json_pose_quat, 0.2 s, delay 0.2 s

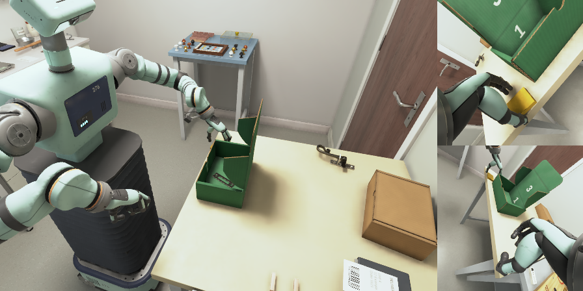R 385 -254 131, 0 0 -100, 68 73 0, 21, tips 14 16 90, 14 63 91, 5 37 62. L 457 224 26, 0 0 -100, -100 9 0, 58, tips 13 -4 105, 18 -75 105, 3 -74 106. Base. Camera 704 -556 677, -23 74 -63, 95 31 1
{"right": {"position": [0.385, -0.254, 0.131], "rotation": [0.001, 0.366, 0.931, 0.000], "gripper": 0.021, "thumb": [0.014, 0.016, 0.090], "index": [0.014, 0.063, 0.091], "middle": [0.005, 0.037, 0.062]}, "left": {"position": [0.457, 0.224, 0.026], "rotation": [0.001, -0.675, 0.738, 0.002], "gripper": 0.058, "thumb": [0.013, -0.004, 0.105], "index": [0.018, -0.075, 0.105], "middle": [0.003, -0.074, 0.106]}, "base": [0.000, 0.000, 0.000]}

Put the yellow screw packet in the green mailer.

{"right": {"gripper": 0.022, "middle": [0.005, 0.037, 0.061]}, "left": {"position": [0.457, 0.224, 0.011], "rotation": [0.001, -0.675, 0.738, 0.001], "thumb": [0.013, -0.004, 0.104], "index": [0.018, -0.075, 0.106]}}
